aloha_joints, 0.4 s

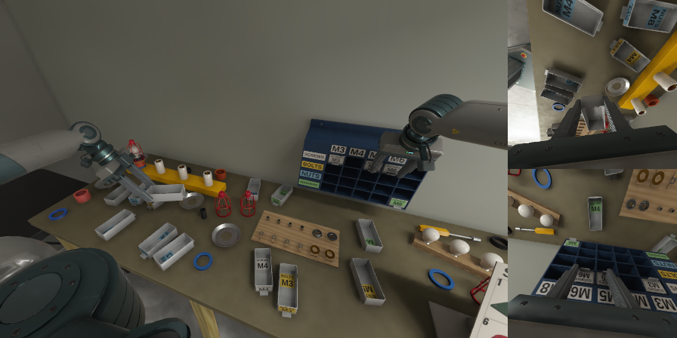R joints 109 6 -110 70 -89 59 -130, 806 57 261, 48 15 -86, -30 95 0, 68. L joints 90 115 -93 97 118 -75 -69, 324 687 156, 35 -36 -87, 73 69 0, 51. Torso joints 735. Base. Head 38 34. Camera 123 59 629, 65 51 -56, 62 -78 0
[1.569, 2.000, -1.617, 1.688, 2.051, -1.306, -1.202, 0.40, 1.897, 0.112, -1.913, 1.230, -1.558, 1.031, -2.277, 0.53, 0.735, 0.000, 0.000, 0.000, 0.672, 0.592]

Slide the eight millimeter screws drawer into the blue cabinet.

[1.557, 1.667, -1.603, 1.622, 2.093, -1.491, -1.538, 0.31, 1.963, 0.231, -1.922, 1.590, -1.645, 1.002, -2.118, 0.53, 0.735, 0.000, 0.000, 0.000, 0.672, 0.592]
